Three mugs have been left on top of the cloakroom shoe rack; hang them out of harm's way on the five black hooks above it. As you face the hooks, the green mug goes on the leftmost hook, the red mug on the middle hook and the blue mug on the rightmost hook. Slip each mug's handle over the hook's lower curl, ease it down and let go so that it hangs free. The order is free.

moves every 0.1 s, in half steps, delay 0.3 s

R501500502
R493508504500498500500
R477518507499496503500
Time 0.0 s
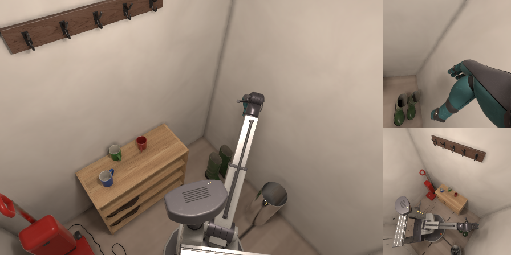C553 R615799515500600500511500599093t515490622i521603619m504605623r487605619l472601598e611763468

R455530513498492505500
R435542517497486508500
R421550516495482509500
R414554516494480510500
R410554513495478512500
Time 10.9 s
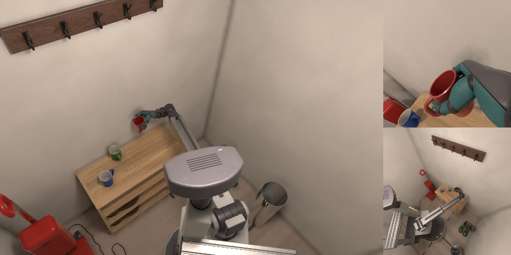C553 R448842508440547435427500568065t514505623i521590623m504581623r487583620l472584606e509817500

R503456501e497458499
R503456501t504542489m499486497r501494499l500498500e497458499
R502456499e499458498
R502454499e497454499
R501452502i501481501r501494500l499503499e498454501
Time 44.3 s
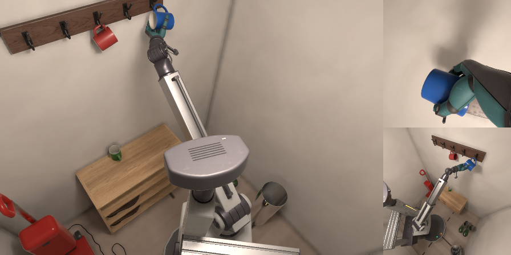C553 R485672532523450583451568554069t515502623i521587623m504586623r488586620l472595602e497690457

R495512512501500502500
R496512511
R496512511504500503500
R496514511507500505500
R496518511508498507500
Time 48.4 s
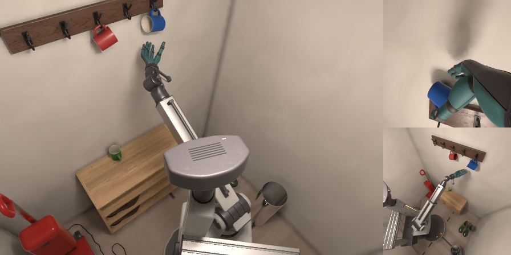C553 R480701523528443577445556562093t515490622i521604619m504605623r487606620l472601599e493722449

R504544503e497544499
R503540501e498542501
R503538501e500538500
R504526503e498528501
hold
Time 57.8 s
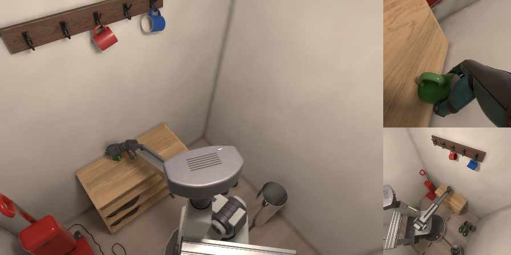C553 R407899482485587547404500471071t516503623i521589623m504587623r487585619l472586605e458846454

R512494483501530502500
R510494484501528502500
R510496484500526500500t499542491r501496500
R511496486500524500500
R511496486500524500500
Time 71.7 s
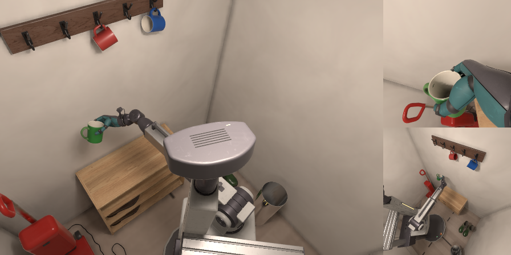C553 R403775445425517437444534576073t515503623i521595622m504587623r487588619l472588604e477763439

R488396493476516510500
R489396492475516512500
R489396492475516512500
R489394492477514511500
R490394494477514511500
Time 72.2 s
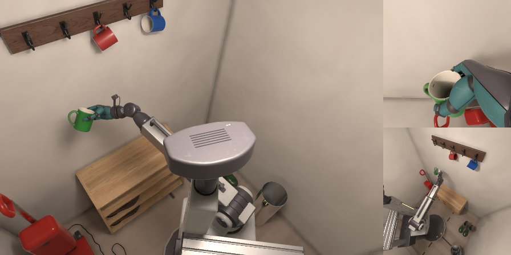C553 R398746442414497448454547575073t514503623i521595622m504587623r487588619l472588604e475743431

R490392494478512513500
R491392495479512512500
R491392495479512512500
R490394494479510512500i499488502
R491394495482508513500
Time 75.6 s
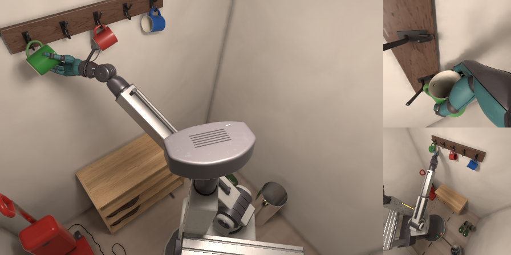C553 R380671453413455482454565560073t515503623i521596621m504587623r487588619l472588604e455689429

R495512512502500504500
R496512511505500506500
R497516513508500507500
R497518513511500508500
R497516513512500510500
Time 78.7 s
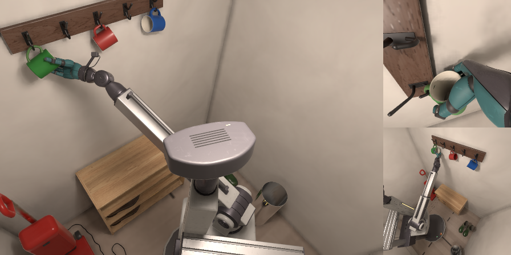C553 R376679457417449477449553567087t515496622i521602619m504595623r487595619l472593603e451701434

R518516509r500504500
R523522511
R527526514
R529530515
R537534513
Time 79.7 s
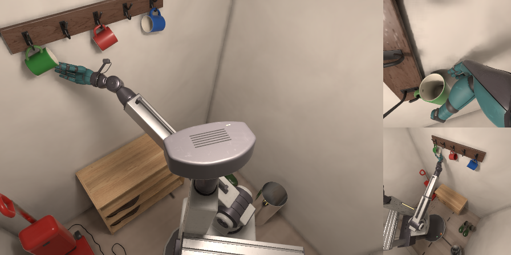C553 R388691460417449477449553567093t515491622i521604619m504605623r488605619l472601599e464714434

R544536454
R532526466
R521516479
R512508492
hold
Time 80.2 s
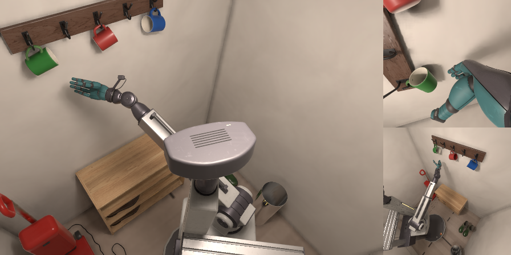C553 R402702447417449477449553567093t515491622i521604619m504605623r488605619l472601599e477724422

hold
hold
hold
hold
hold
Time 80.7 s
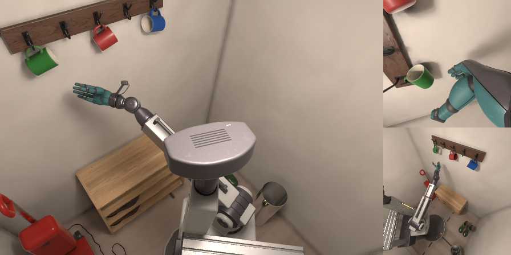C553 R404704445417449477449553567093t515491622i521604619m504605623r488605619l472601599e478725421

hold
hold
hold
hold
hold
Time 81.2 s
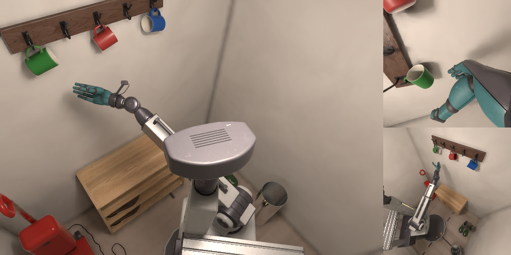C553 R404704445417449477449553567093t515491622i521604619m504605623r488605619l472601599e478725421

done
